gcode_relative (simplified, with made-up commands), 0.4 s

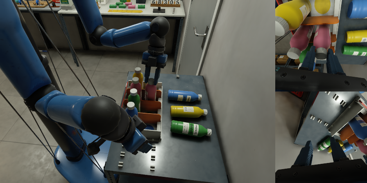R 416 -300 1054, 32 29 -90, -67 74 0, 46. L 428 10 1027, -9 -33 -94, 97 -25 0, 31. Base. Camera 442 -555 1517, -9 71 -70, 99 12 -2

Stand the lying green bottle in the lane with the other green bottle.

T1 G91 G1 X5.8 Y4.6 Z-2.5 A0.0 B0.3 C-1.3 S46.1
T2 G91 G1 X0.0 Y2.5 Z5.3 A-0.2 B0.0 C1.5 S45.7
